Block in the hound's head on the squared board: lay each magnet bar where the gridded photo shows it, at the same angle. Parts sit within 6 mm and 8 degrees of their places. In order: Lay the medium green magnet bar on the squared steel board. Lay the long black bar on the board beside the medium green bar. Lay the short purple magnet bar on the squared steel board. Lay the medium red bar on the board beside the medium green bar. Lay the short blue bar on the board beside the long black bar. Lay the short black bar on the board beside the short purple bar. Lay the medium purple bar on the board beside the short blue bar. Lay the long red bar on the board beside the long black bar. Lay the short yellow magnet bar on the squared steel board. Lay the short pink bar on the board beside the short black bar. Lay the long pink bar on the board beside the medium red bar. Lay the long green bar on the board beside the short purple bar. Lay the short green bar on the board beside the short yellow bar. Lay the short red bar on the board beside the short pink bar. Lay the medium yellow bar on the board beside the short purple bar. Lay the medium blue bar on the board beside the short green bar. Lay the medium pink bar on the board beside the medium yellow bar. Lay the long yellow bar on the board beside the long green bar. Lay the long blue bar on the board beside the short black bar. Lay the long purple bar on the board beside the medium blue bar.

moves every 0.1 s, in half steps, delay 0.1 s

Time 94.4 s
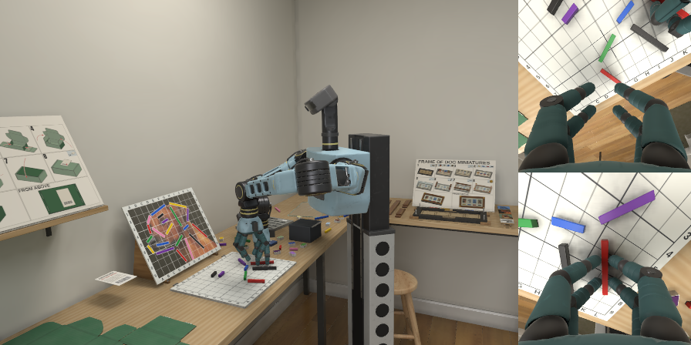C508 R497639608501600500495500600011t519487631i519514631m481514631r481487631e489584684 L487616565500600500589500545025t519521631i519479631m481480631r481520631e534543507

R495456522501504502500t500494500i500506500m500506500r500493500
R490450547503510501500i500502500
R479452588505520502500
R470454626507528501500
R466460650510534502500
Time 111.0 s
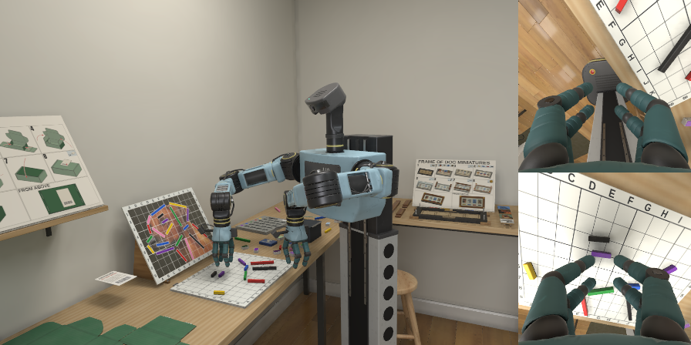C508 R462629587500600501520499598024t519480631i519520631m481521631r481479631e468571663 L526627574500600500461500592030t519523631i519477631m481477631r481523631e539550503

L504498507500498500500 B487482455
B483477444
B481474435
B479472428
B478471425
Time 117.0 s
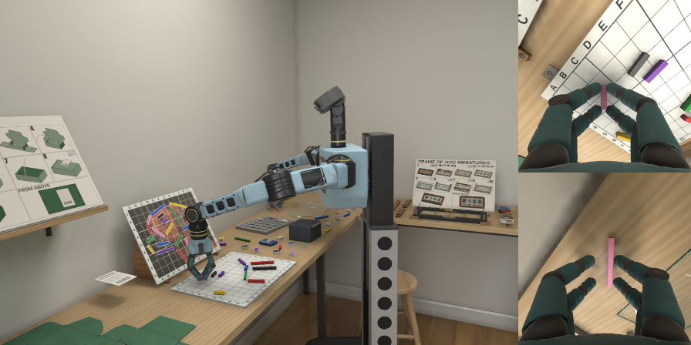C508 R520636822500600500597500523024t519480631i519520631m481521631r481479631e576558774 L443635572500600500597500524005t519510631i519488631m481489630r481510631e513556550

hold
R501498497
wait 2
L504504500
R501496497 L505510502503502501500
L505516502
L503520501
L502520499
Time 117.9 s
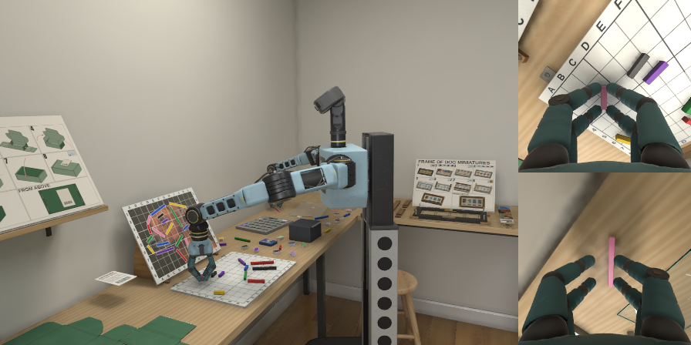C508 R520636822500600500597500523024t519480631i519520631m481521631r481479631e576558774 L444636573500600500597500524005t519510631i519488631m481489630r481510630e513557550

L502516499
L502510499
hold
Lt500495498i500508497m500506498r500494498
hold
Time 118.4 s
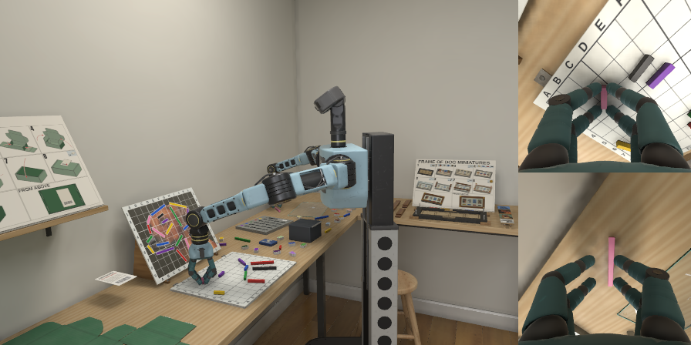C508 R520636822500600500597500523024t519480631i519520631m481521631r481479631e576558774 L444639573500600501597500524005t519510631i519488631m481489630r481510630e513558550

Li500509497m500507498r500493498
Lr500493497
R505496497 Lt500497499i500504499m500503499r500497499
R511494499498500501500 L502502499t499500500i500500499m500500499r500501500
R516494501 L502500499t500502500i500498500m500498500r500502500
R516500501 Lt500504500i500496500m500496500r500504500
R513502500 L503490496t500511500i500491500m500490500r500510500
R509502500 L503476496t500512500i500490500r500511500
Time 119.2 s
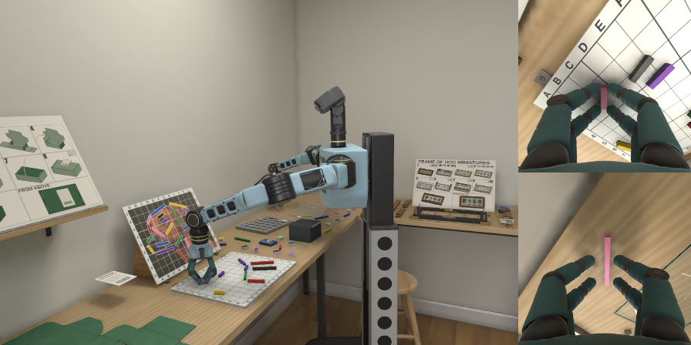C508 R522635822500600500597500523024t519480631i519520631m481521631r481479631e577557774 L444639573500600501597500524008t518511631i519487631m481487630r481511631e513558550

L510464497t500508500i500494500m500495500r500508500e505476488
L521460498t500502500i500498500r500503500
L550462498t500499500
L588466497499500498500i500501500
L616470497
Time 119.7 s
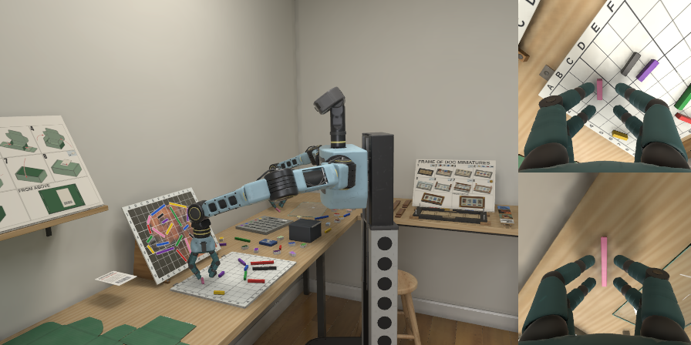C508 R523636822500600499597500523024t519480631i519520631m481521631r481479631e577557774 L447633573499600500597500524027t518521631i519479631m481479630r481521631e515554546

L630476497499500498500
L621482497
L603490496
L574496497
L547500497
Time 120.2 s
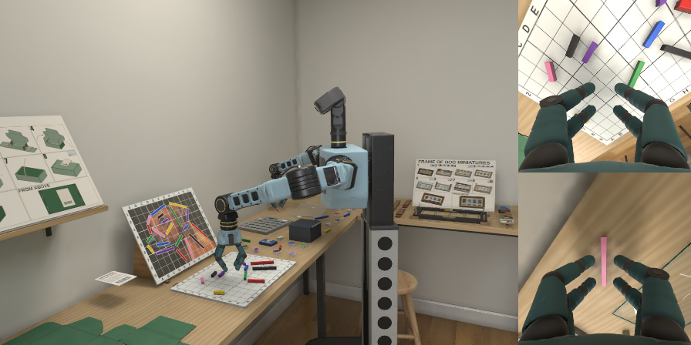C508 R523636822500600499597500523024t519480631i519520631m481521631r481479631e577557774 L471628573499600500597501523025t518521631i519480631m481479630r481521631e531551531

L526500498
hold
hold
hold
hold
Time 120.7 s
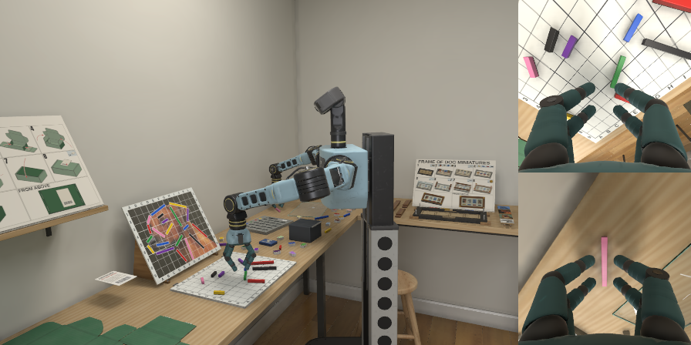C508 R523636822500600500597500523024t519480631i519520631m481521631r481479631e577557774 L477628572500600500597500524025t518521631i519480631m481479630r481521631e536551528

R502512499t500505500i500496500m500495500r500505500
R502526499
R502530499t500505500i500496500m500495500r500505500
R502524499502502499500t500505500i500495500m500495500r500505500
R501514497t500505500m500495500r500505500
Rt500505500i500496500m500495500r500505500
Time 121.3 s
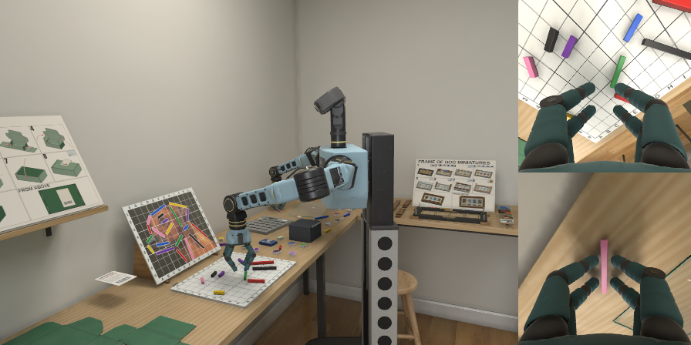C508 R523640822500600500597500523014t519486631i519516631m481515631r481485631e576559774 L477628573500600500597500524025t518521631i519480631m481479630r481521631e535551528

Rt500505500i500495500m500495500r500505500
R504498498t500505500m500495500r500505500
R502486499t500501499i500498499m500498499r500502499
R503468496t500504498i500493497m500493497r500507497
R498452479500498500500t500505497i500491496m500491496r500508496
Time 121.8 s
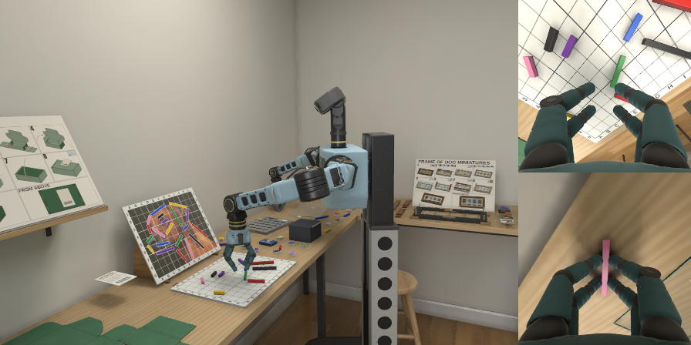C508 R523641822500600500597500522006t519490632i519513632m481511632r481489632e576559774 L477628572500600500597500524025t518521631i519480631m481479630r481521631e535551528

R493442454501496502500
R487442415500494500500m500492497
R481444380498492501500
R476452356498490501500e549472496
R476458345498488501500e536482496
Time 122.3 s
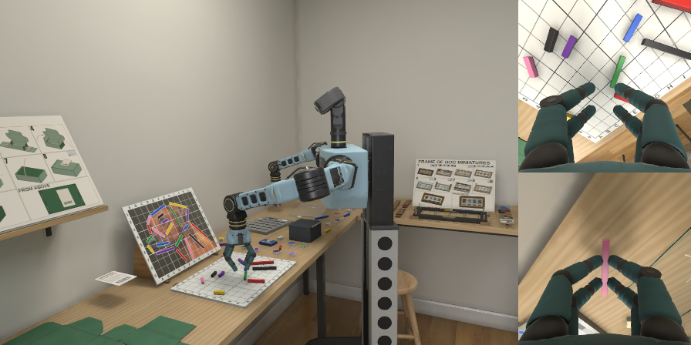C508 R521630811500600501597500525005t519491631i519512631m481510631r481489631e584552774 L477628572500600500597500524025t518521631i519480631m481479630r481521631e535551528

R474468341498488501500e525492497
R474476341497490499500
R476486341497490499500
R474492341497490499500
R476496341497488499500
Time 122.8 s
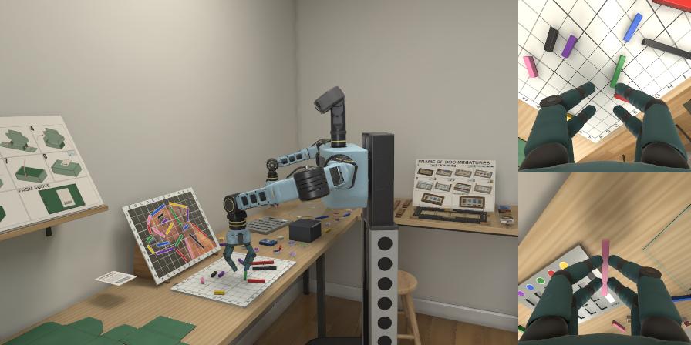C508 R515623778500600501594500533005t519491631i519512631m481510631r481489631e589549773 L477628572500600500597500524025t518521631i519480631m481479630r481521631e535551528

R474498341497488499500
R475500343498488501500
R475500343498490501500
R475500343498490501500
R475498343497490499500
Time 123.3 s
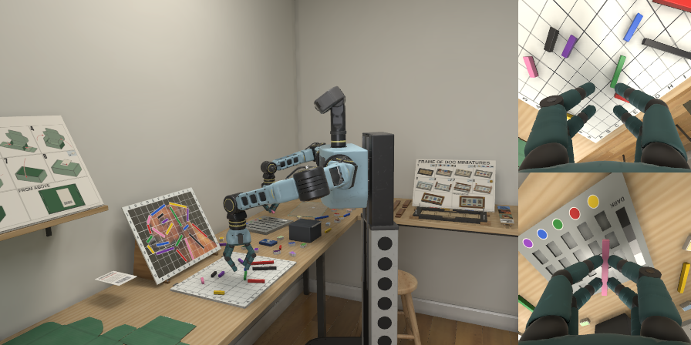C508 R509623744500600501591500541005t519491631i519512631m481510631r481489631e579554774 L477628572500600500597500524025t518521631i519480631m481479630r481521631e535551528

R475498343497488499500e383552475
R475498343498488501500e374548461
R475498343498488501500
R476498345498490501500
R476498345498490501500
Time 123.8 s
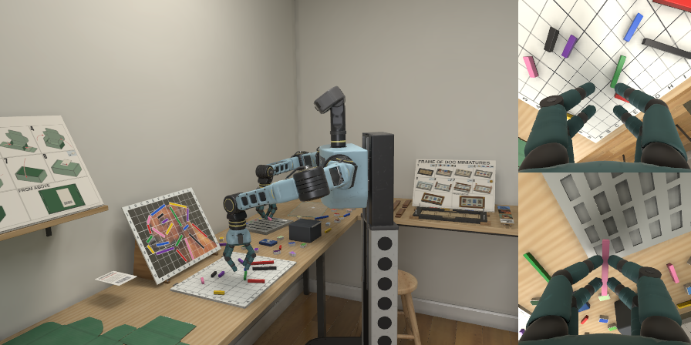C508 R504623711500600501588499548005t519491631i519512631m481510631r481489631e554565768 L477628572500600500597500524025t518521631i519480631m481479630r481521631e535551528

R476500345498490501500
R476500345498490501500
R476498345498488501500
R476498345498488501500
R476500345499488503500
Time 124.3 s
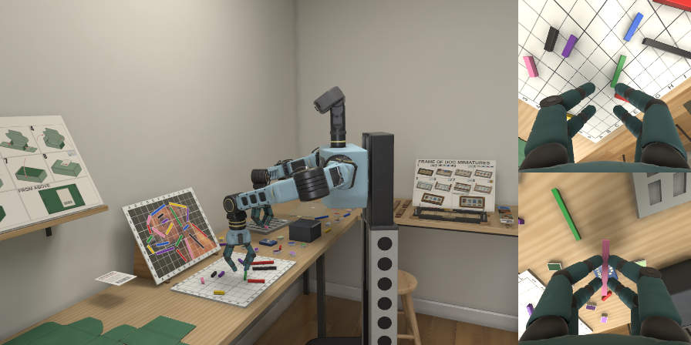C508 R498623678501600501584499555005t519491631i519512631m481510631r481489631e528573747 L477628572500600500597500524025t518521631i519480631m481479630r481521631e535551528

R476500345499490503500
R475498348498490501500
R475498348498490501500
R475500354496490502500
R479506370497490504500
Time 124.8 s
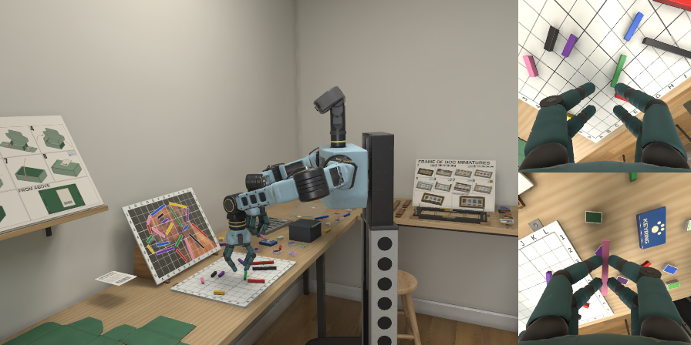C508 R492623644501600501579498561005t519491631i519512631m481510631r481489631e515574716 L477628572500600500597500524025t518521631i519480631m481479630r481521631e536551528

R482512395497492504500
R488518430
R492522461
R496518487498498501500
Rt500504499m500491496
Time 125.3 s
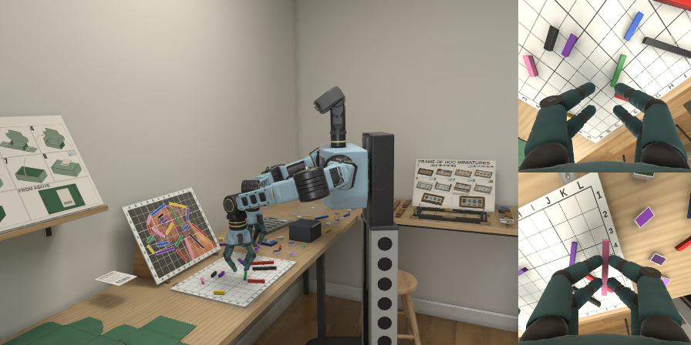C508 R489626623500600501576499565005t519491631i519512631m481510631r481489631e514573695 L477628572500600500597500524025t518521631i519480631m481479630r481521631e535551528

hold
R501500502498500501500
hold
hold
R504498503 B500502505
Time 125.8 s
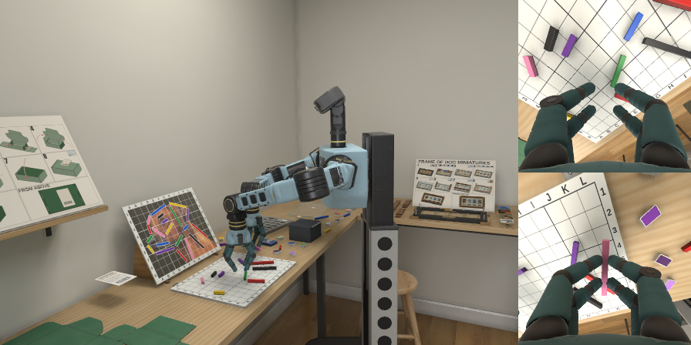C508 R488627622500600500575500566005t519490631i519512631m481510631r481489631e514573694 L477628572500600500597500524025t518521631i519480631m481479630r481521631e535551528

B502509518
B503517536
B504525551
B504529559
B504529559
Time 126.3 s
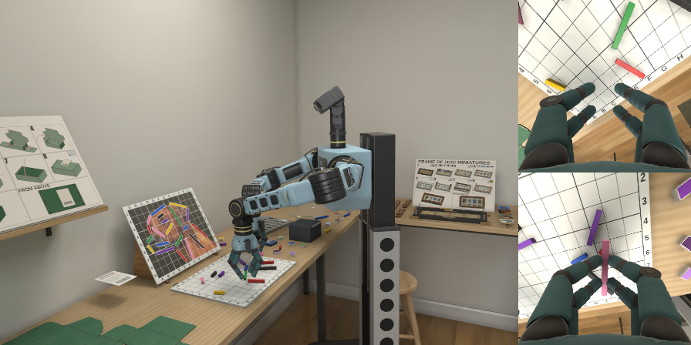C508 R490627603500600500567500574005t519490631i519512631m481510631r481489631e508573681 L484628552500600500594500535025t518521631i519480631m481479630r481521631e545551517

B503524552
B502517537
B501508518
hold
hold
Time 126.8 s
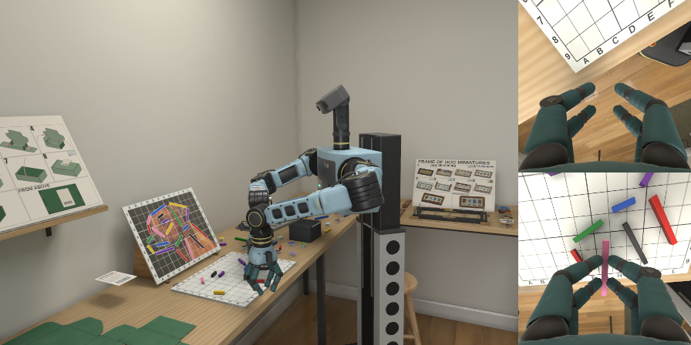C508 R495627579500600500557500582005t519490631i519511631m481510631r481489631e502573656 L497628528500600500588500547025t518521631i519480631m481479630r481521631e564551500

hold
hold
hold
hold
hold
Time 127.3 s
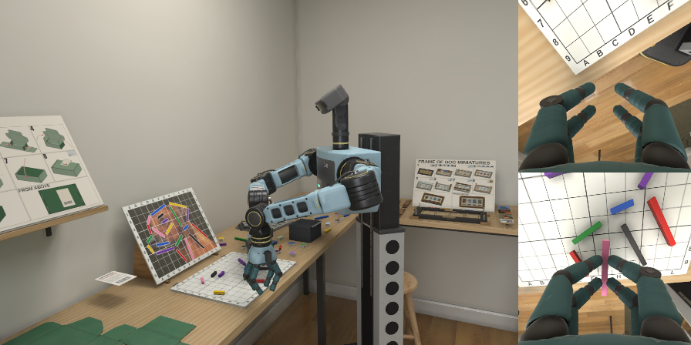C508 R495627580500600500557500582005t519490631i519512631m481510631r481489631e502573656 L496628528500600500588500547025t518521631i519480631m481479630r481521631e564551501

R500508504500498500500
R500518504500494500500
R500536504
R500548504500494500500
R500550504
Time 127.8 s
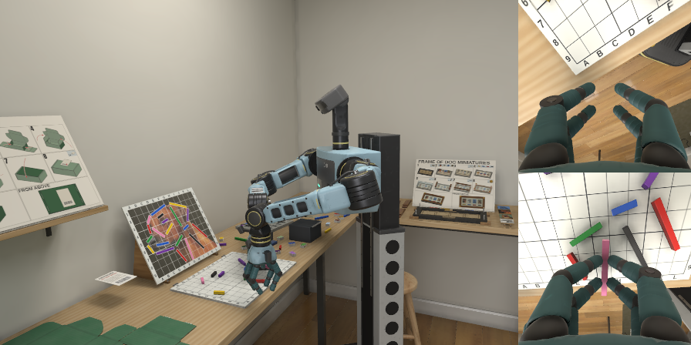C508 R495631580500600500555500584005t519490631i519511631m481510631r481489631e502575656 L496628528500600500588500547025t518521631i519480631m481479630r481521631e564551501

R502542504
R501532502
R503522501498500501500
hold
Rm500493497
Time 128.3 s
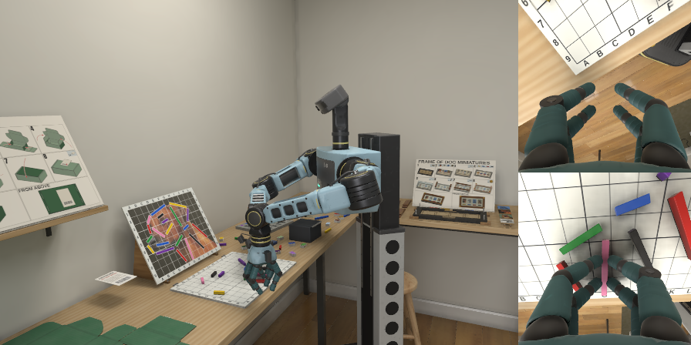C508 R495639580500600500554500584005t519491631i519512631m481510631r481489631e503578656 L496628528500600500588500547025t518521631i519480631m481479630r481521631e564551501

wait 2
Rt500502499i500496499m500496499r500504499 Lt500503500i500497500m500497500r500503500
R502500504t500499500i500499500m500499500r500499500
R502498504t500498500i500502500m500502500r500498500 Lt500502500r500502500
R502496504t500496500i500504500m500504500r500496500
R501482502t500490500i500510500m500510500r500491500
R502468504t500490500m500510500 L500498504500498500500
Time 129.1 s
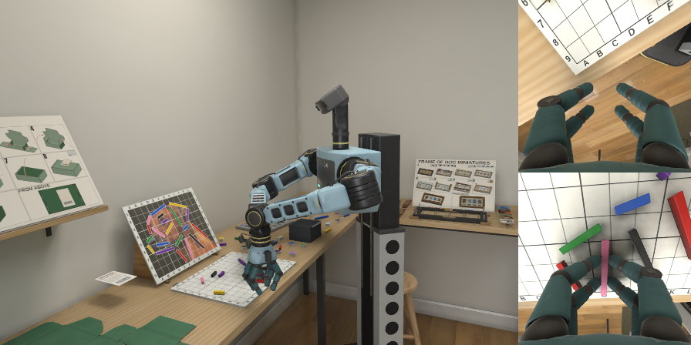C508 R495639580500600500554500584009t519488631i519513631m481512631r481487631e503578657 L496628528500600500588500547030t518523631i519477631m481477631r481523631e564551501

R500460518t500494500i500505500m500506500r500495500 L495496522500488500500
R497458539 L485494547500474500500
R489462579 L467494587500450500500
R485466614 L451496624500430500500
R483474638 L443496648498416501500
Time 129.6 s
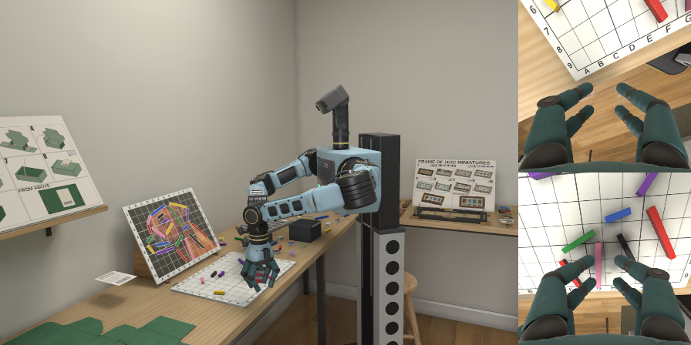C508 R494632586500600500554501584025t519479631i519521631m481520631r481480631e500576663 L494628535501600500581499559031t518523631i519477631m481476631r481523631e559550502

R482480649 L440498656498410501500e383490575
R483488648 L441498658501410502500e388490586
R485492643 L441498653501412502500
R487496624 L448498639501420502500
R490498603 L456498619501432502500
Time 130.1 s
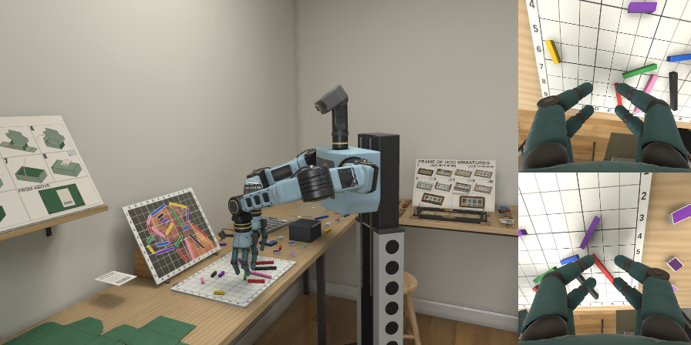C508 R490628615499600499554501584025t519479631i519521631m481520631r481480631e497574692 L481627566501600500530500595031t518523631i519477631m481476631r481523631e535548518

R493500568 L471498583502452504500
R497500539 L482498549502470504500
R499500516
hold
R501500502
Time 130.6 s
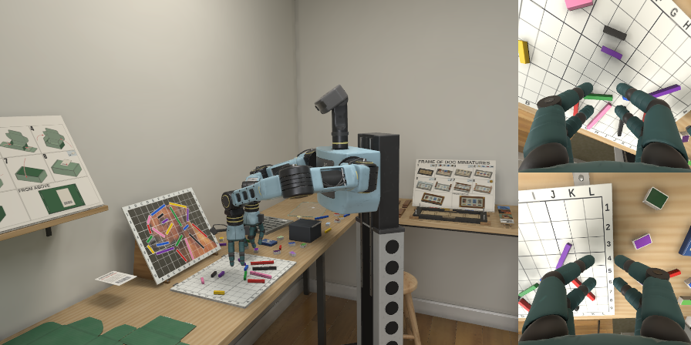C508 R488628630500600499554501584025t519479631i519521631m481520631r481480631e500573706 L474627584500600500496500600031t518523631i519477631m481476631r481523631e525550531

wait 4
R503500501
hold
R504500503
hold
hold
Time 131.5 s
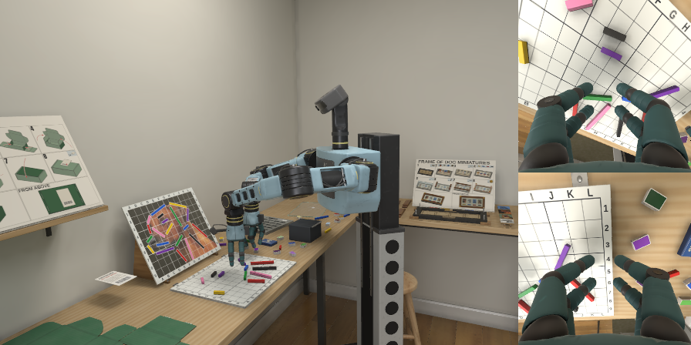C508 R488628630500600500554500584025t519479631i519521631m481520631r481480631e500573706 L474627584500600500496500600031t518523631i519477631m481476631r481523631e525550531

hold
hold
B500499494
B500497483
B500494469
B500491457
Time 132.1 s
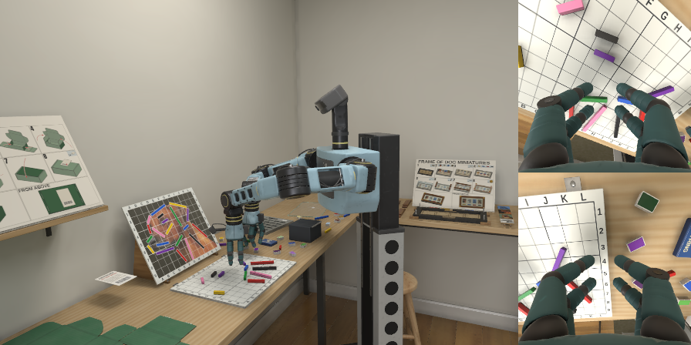C508 R488628634500600500556500583025t519479631i519521631m481520631r481480631e502573708 L472627588500600501499499600031t518523631i519477631m481476631r481523631e523550532

B500489447
B500488439
B500487432
L503498501 B500486426
B500485423
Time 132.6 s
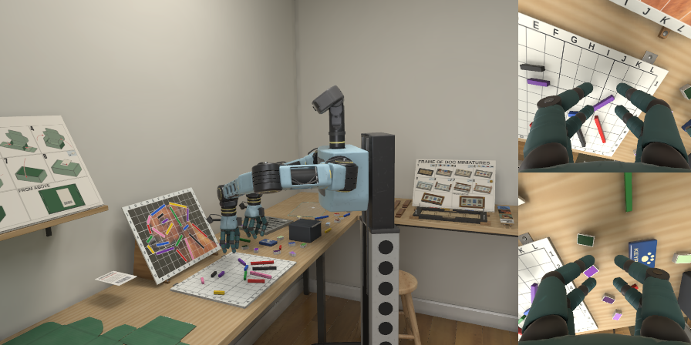C508 R491628663500600500573500568025t519479631i519521631m481520631r481480631e519573730 L466627621500600500521500598031t518523631i519477631m481476631r481523631e504550554

B500485422
B500485423
B500486427
B500487432
B500489440
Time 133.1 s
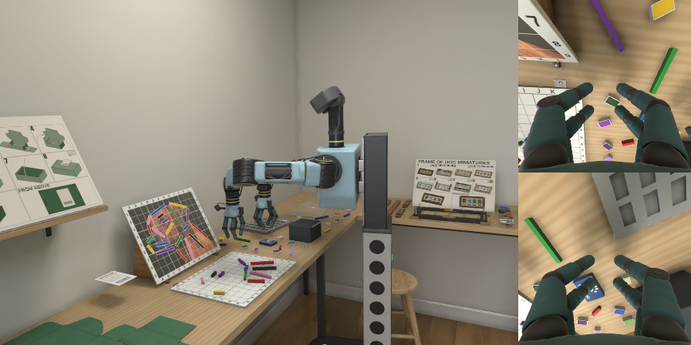C508 R504628697500600500589500545025t519479631i519521631m481520631r481480631e550573754 L468627664500600500547500588031t518523631i519477631m481476631r481523631e486550589

B500490449
B500492460
B500494471
B500497484
hold
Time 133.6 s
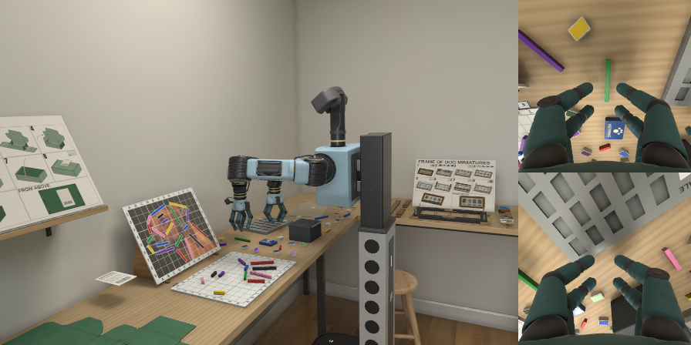C508 R515628714500600500595500531025t519479631i519521631m481520631r481480631e572573764 L475627687500600500560500580031t518523631i519477631m481476631r481523631e480550612

hold
hold
hold
hold
R516490514500504500500 L504524503t500495500i500505500m500504500r500496500
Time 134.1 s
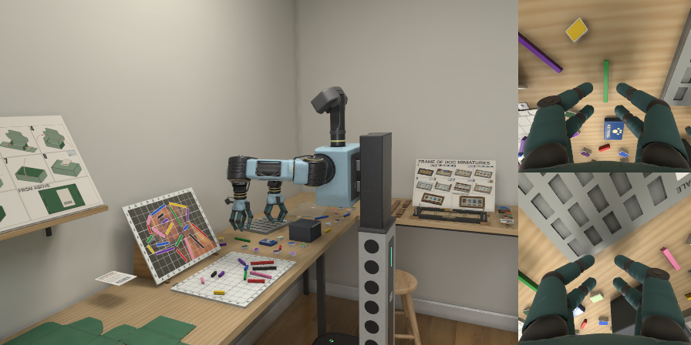C508 R515628714500600500595500531025t519479631i519521631m481520631r481480631e573573764 L475627687500600500561500580031t518523631i519477631m481476631r481523631e480550613

R531482532500510500500 L504550503500502500500
R559478562500520500500 L504564503t500495500i500505500r500496500
R582482591500528500500 L503560501t500495500i500505500m500504500r500496500
R600490609500534500500 L503548501t500495500i500505500r500496500
R607494615500534500500 L502536499t500495500i500505500m500504500r500496500
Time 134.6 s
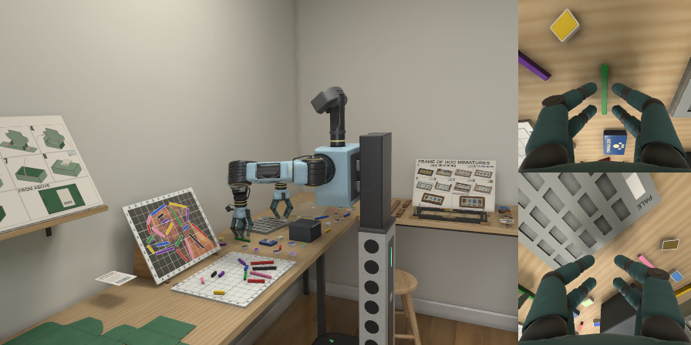C508 R525625725499600500598501519025t519479631i519521631m481520631r481480631e584571770 L475638687501600500561500579017t518516631i519483631m481481630r481518631e480554616

R610498616501536497500 L502520499t500495500i500505500r500496500
R610498616501536497500 Lt500495500i500505500m500504500r500496500
R608500616501536497500 L501502497t500495500i500505500r500496500
R608500616501536497500 L501500497t500497500i500502500m500503500r500496500
R606498617502536499500 L501486497t500501500i500500499m500503501r500496501
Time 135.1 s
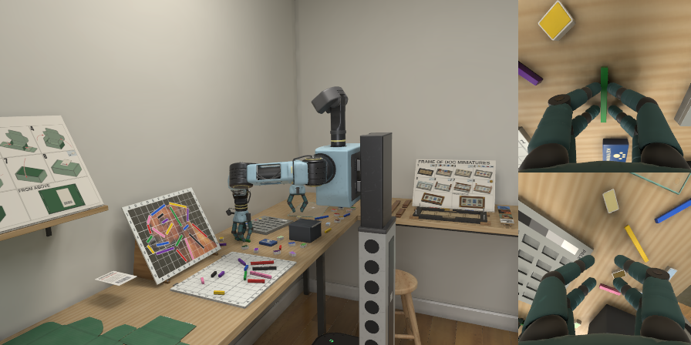C508 R548624750499600499600501493025t519479631i519521631m481520631r481480631e618562774 L475641688500600500561500579006t518510632i519488632m481486630r481513631e480557617

R608498616502536499500 L500470496i500500499m500503500r500496500
R607498615502536499500 L497454481m500504500r500495500
R607498615502536499500e579456452 L498450459500496500500t500496499i500504499m500503499r500496499
R607498615501536497500e563466456 L492452419500492500500t500492497i500509497m500508497r500492496
R607498615501536497500e554478460 L489458385500490500500i500509497
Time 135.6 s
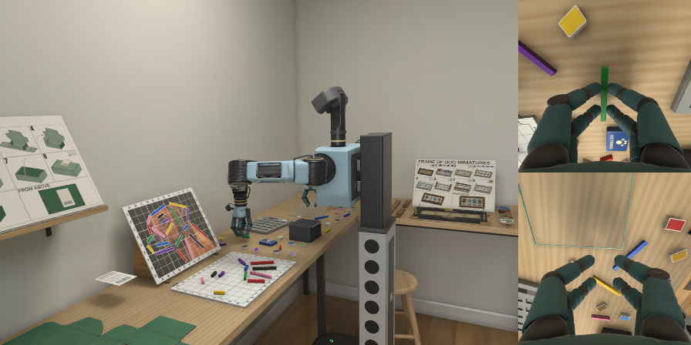C508 R571625776499600500594500467025t519479631i519521631m481520631r481480631e642550764 L475634684500600500560500580006t518510631i519488631m481488631r481510632e480553613

R607498615502536499500e542482464 L485464360498488501500r500492496
R606496613502536499500 L487468351497486499500t500495498e518478360
R607498615502536499500 L486478349497486499500i500509497r500493497e531492358
R605498615502534499500e508498494 L486484349499486498500e545496360
R607504615502534499500 L485494347499486498500e558508363
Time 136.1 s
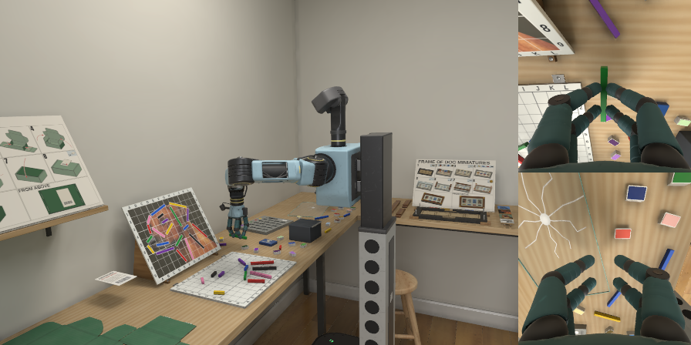C508 R593624801499600499582500443025t519479631i519521631m481520631r481480631e651545757 L472627655499600501553500585004t518509631i519488631m481488631r481509631e482548585

R605506615502536499500 L487498346497484499500e571516367
R604512614501536497500 L487500346497484499500e581522378
R601520611501534497500 L486504349497486499500
R590530598504530498500 L487508351497486499500
R573540580504524498500 L487516355497486499500
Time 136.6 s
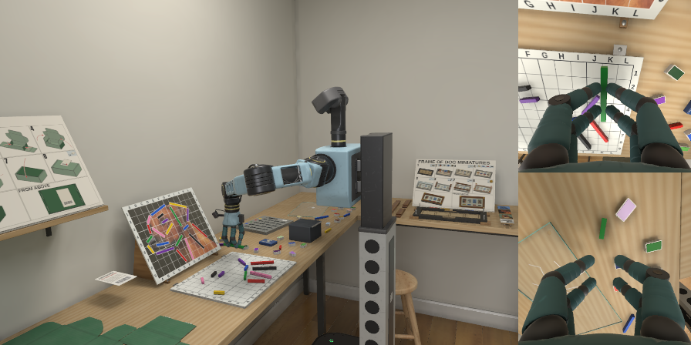C508 R616627826499600499565499424025t519479631i519521631m481520631r481480631e649548760 L468626623499600501543500590004t518509631i519488631m481488631r481509631e497552557

R549546554504516498500 L489524372497488499500
R527546532503510496500 L490530393497490499500
R509534513 L493536426
R502518504502502499500 L496538455498496501500
L498528479
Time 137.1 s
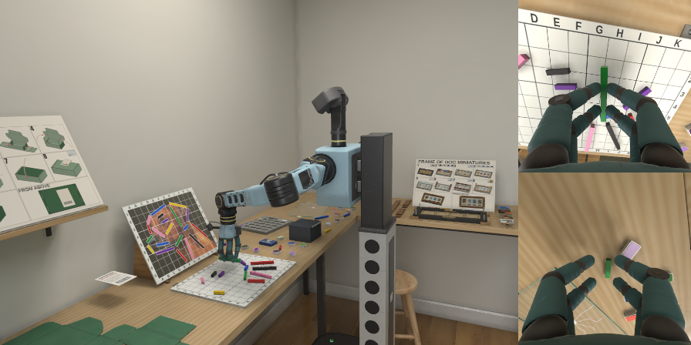C508 R624635835500600500556500417025t519479631i519521631m481520631r481480631e641553765 L466632600500600500537500593004t518509631i519488631m481488631r481509631e514558544

hold
R499500498
hold
hold
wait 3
R498498496
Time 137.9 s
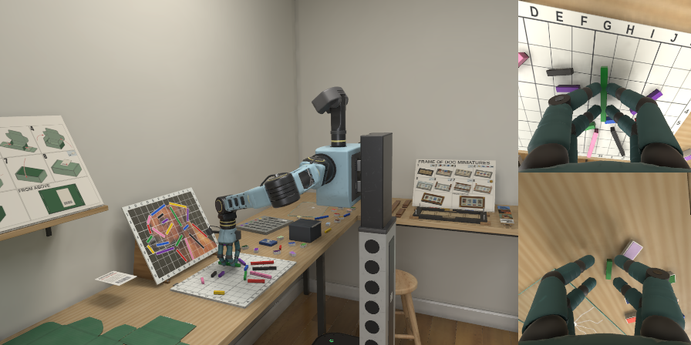C508 R624636835500600500556500417025t519479631i519521631m481520631r481480631e641553766 L466635599500600500536500593004t518509631i519488631m481488631r481509631e515558544

Li500510496r500494498
hold
hold
L504506503
L503510505502500499500
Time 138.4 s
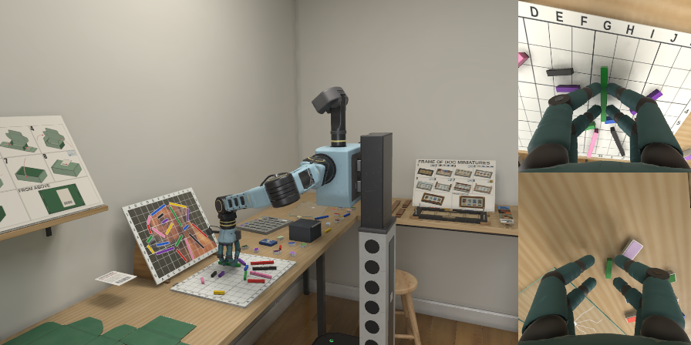C508 R624636835500600500556500417025t519479631i519521631m481520631r481480631e641553765 L466635599500600500536500593004t518509631i519489631m481488631r481509631e515558544

L503516505
L501520502
L502520499
L501518497
L501512497
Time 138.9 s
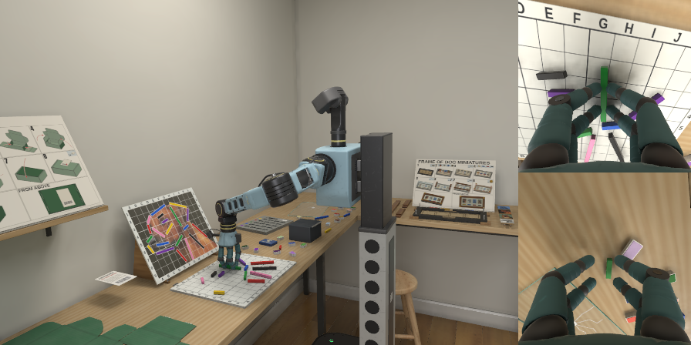C508 R624636835500600500556500417025t519479631i519521631m481520631r481480631e641553765 L466639600500600500536500593004t518509631i519489631m481488631r481509631e513558545

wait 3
L501502497t500498499i500505498m500504499r500497499
Lt500501500i500499500m500499500r500501500
L502500499t500502500i500498500m500498500r500502500
L502498499t500504500i500496500m500496500r500504500
L501484497t500510500i500491500m500491500r500511500
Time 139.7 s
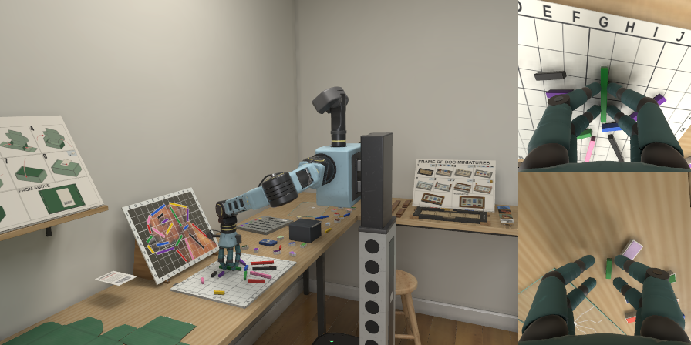C508 R624636835500600500556500417025t519479631i519521631m481520631r481480631e641553765 L466639600500600500536500593007t518511631i519487631m481487631r481510631e513558545

L499470503500502500500
L496460524500508500500i500495500m500495500r500507500
L494458552500518500500m500499500
R502500499 L492460597500534500500
L494464634500548500500
